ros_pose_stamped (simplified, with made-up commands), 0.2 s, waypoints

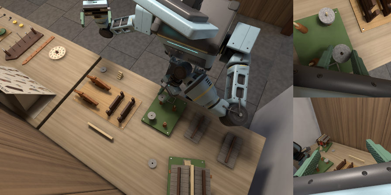R 347 -367 412, 79 61 -8, 61 -78 11, 110. L 400 8 103, 41 -28 -87, -57 -82 0, 43. Base. Camera 798 188 969, -37 -26 -89, -49 87 -5
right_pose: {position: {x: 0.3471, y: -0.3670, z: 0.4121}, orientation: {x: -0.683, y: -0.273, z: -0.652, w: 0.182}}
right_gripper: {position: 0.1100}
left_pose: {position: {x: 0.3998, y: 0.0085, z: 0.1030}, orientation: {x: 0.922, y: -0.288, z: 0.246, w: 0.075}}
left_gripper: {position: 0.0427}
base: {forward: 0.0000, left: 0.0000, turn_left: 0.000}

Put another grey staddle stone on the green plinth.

right_pose: {position: {x: 0.3471, y: -0.3669, z: 0.4120}, orientation: {x: -0.683, y: -0.273, z: -0.652, w: 0.182}}
left_pose: {position: {x: 0.4012, y: 0.0059, z: 0.0991}, orientation: {x: 0.923, y: -0.290, z: 0.242, w: 0.071}}
left_gripper: {position: 0.0340}
base: {forward: 0.0000, left: 0.0001, turn_left: 0.000}
